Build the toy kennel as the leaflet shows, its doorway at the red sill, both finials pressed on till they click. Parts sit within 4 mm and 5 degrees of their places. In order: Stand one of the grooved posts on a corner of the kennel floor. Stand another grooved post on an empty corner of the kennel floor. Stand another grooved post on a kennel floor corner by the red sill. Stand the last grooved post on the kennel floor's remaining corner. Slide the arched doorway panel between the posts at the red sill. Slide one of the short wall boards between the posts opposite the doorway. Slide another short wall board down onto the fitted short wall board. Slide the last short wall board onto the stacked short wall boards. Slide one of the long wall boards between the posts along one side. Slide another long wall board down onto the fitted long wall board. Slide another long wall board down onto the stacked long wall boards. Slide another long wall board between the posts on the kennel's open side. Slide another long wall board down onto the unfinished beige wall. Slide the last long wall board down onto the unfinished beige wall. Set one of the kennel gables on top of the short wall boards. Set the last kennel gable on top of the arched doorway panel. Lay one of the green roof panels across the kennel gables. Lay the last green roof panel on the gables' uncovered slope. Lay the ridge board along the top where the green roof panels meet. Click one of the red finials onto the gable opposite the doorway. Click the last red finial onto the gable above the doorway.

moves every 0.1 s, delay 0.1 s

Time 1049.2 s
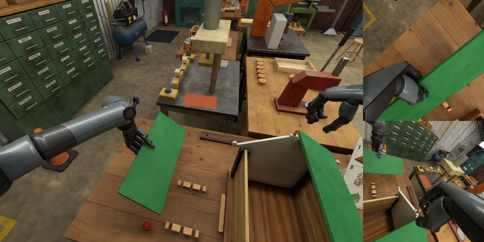C542 R594582337500600500457500590022t516527624i525566624m506566625r486566621e622527229 L469642365579558480556418485002t517459623i525440624m506440623r486440620e401579292 E500543

hold
hold
L503487497499500498500
L507472492499500496500
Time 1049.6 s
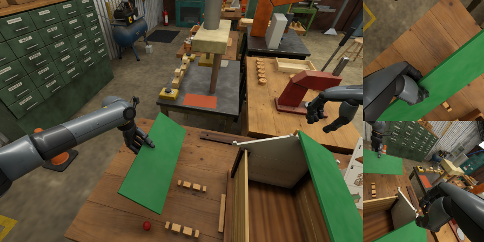C543 R594583337500600500457500590022t516527624i525566624m506566625r486566621e621526227 L469642364579558480556418486002t517459623i525440624m506440623r486440620e400578290 E500543

L511459491499500494500t507462476r500502500
L514454491498500493500
L516450492498500492500
L515450493498500492500
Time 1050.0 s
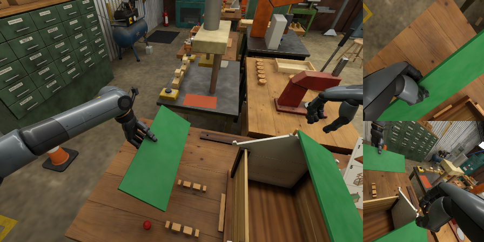C543 R594582337500600500457500590022t516527624i525566624m506566625r486566621e621526228 L474625362584551479549414487002t516459623i525440624m506440624r486439620e397574290 E500543

L515449492498501492500r500504499
L515448490498501492500e497486502
L518450488497501491500e498485503
L522454486497500491500e500490503
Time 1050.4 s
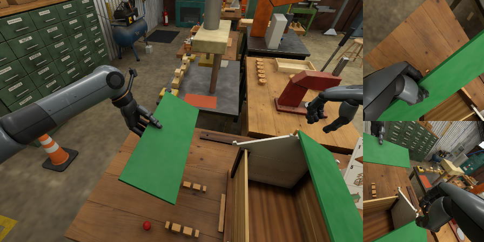C543 R594583337500600500457500590022t516527624i525566624m506566625r486566621e621526228 L481603358589540478539409489002t516459623i525440624m506440623r486439620e396568291 E500543

L530464483498500491500e502496503
L538476478498500491500
L544488475497501491500
L546496473497501491500
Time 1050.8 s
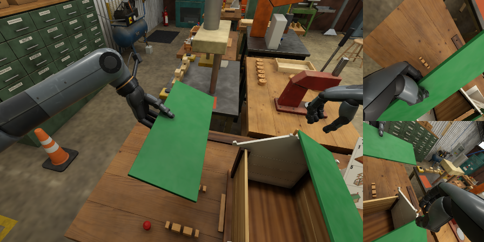C543 R594583337500600500457500590022t516527624i525566624m506566625r486566621e621526228 L495589349593528476527404492002t516459623i525440624m506440623r486439620e397568292 E500543

L547500472498500492500
L546501472498500492500
L546501473498500492500
L546501473498500492500
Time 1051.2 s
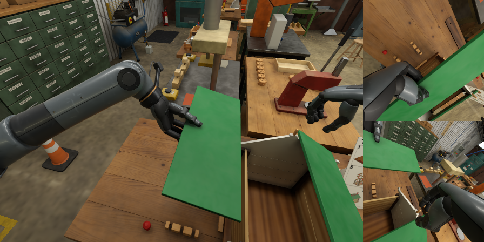C543 R594583337500600500457500590022t516527624i525566624m506566625r486566621e621526228 L515588338595517475516401496002t516459623i525440624m506440623r486439621e403574295 E500543

L547501473498500492500
L546501473498500492500
L543503475498500492500
L538507477498500493500
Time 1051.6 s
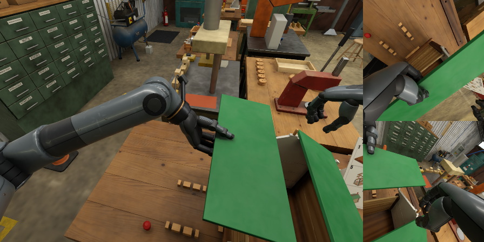C543 R594583337500600500457500590022t516527624i525566624m506566625r486566621e621526228 L536589326597505475505400498002t516459623i525440624m506440623r486440621e412580298 E500543

L524513485499500495500
L510517494
L501513499
L499505500
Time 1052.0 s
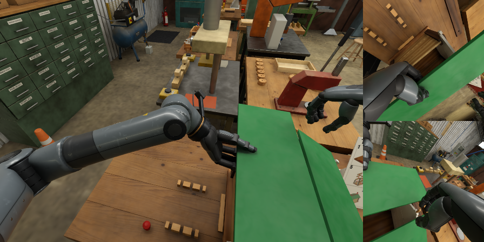C543 R594583337500600500457500590022t516527624i525566624m506566625r486566621e621526228 L545594321597500474500400500002t516459623i525440624m506440623r486439621e415585298 E500543

hold
hold
L501508498
L502518497
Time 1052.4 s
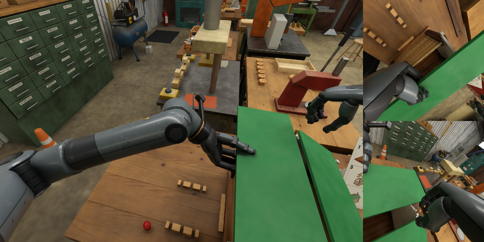C543 R594583337500600500457500590022t516527624i525566624m506566625r486566621e621526228 L545595321597500474500400499002t516459623i525440624m506440623r486439621e416586297 E500543

L502523497500500499500
L502522498501500499500
L503519497
L504515498500500498500
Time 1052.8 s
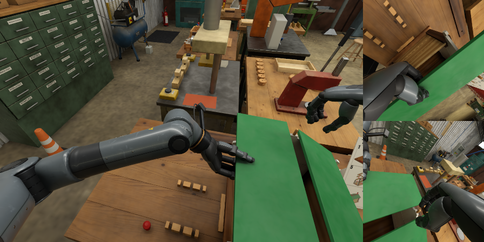C543 R594583337500600500457500590022t516527624i525566624m506566625r486566621e621526228 L546605320597500474499400499002t516459623i525440624m506440623r486440621e416590295 E500543

L503514498499500495500
L501514499498500493500
L500514500498500493500e498510492
L500513500498500493500
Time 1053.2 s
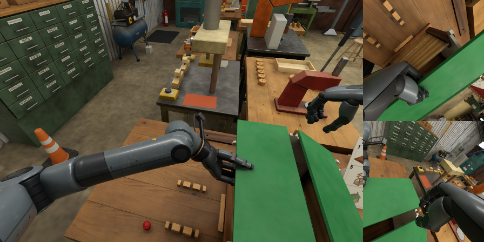C543 R594583337500600500457500590022t516527624i525566624m506566625r486566621e621526228 L547611320596492474492400500002t516459623i525440624m506440623r486439621e416595292 E500543

L499508500
hold
L500499499
hold
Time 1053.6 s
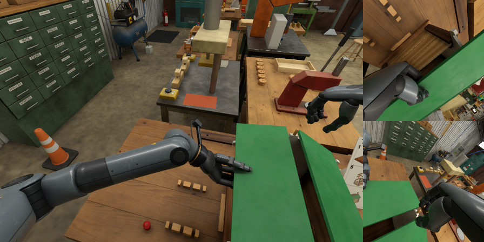C543 R594582337500600500457500590022t516527624i525566624m506566625r486566621e621526228 L547614320596488474488401502002t516459623i525440624m506440624r486439621e416596291 E500543

hold
Lt509462476m500511496r500505498
L501501499499500499500
L502504499499500497500
L502507498499500496500
L502509499499499495500
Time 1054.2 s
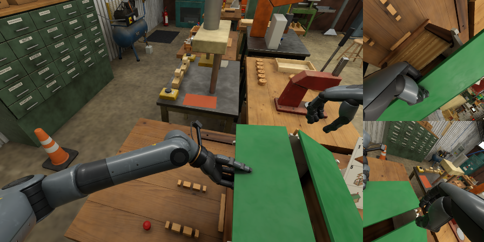C543 R594582337500600500457500590022t516527624i525566624m506566625r486566621e621526228 L547615319595485474485401502002t517459623i525440624m506440624r486439620e417598289 E500543

L502510499498500495500
L502510499498500495500
L502508499499500495500
L502507499499500496500
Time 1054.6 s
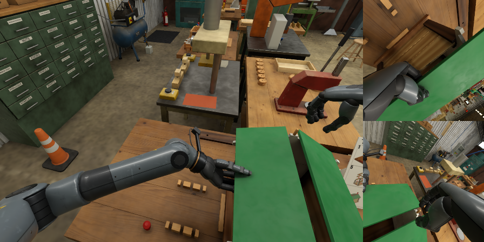C543 R594582337500600500457500590022t516527624i525566624m506566625r486566621e621526228 L548619319594477475478403504002t517458623i525440624m506439624r486439621e418602286 E500543

L502506499499500497500
L502506499499500497500
L502505499499500497500
L502505500499500497500
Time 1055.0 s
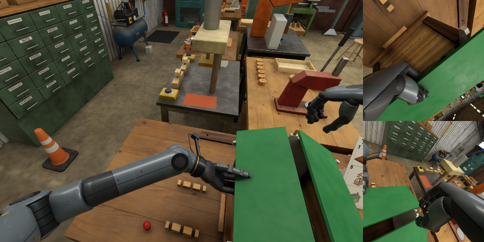C543 R594582337500600500457500590022t516527624i525566624m506566625r486566621e621526228 L549622319593472476472404505002t517458623i525439624m506439624r486439621e419605284 E500543

L502506499499500497500
L502506499499501497500
L501506499499501498500
L501505499499500498500
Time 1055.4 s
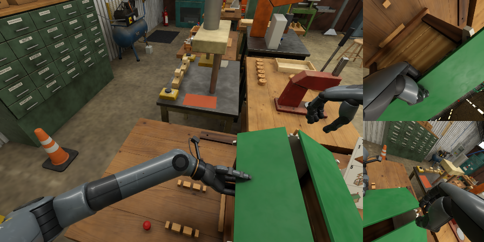C543 R594582337500600500457500590022t516527624i525566624m506566625r486566621e621526228 L550624319591467476468406506002t517458623i525439624m506439624r486439621e421608282 E500543

L500504499
hold
hold
hold
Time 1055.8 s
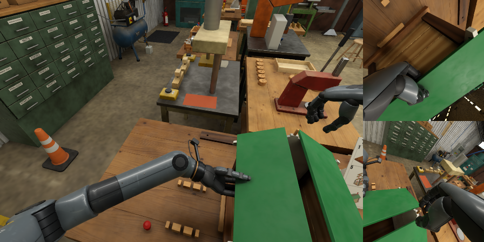C543 R594582337500600500457500590022t516527624i525566624m506566625r486566621e622526228 L550625319591466476466406507002t517458623i525440624m506440624r486439621e422608281 E500543

Lt500499498i500501500m500500501r500501500
Lt497517499i500501500m500500501r500501500
Lm500500499r500500499
Lt497519498i500500499m500499499r500499500
L501500500500500499500t498509501i500499500r500499500
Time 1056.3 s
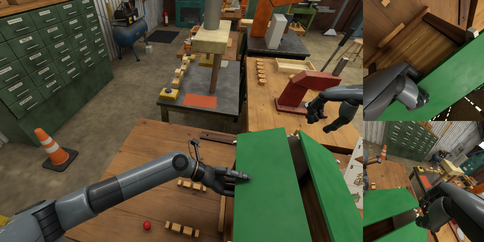C543 R594582337500600500457500590022t516527624i525566624m506566625r486566621e621526228 L550625319591466476467406507015t515473622i525440624m506441624r486439620e421608281 E500543

Lt500500502i500499500m500498501
Lt501495502
Lt501494501
hold
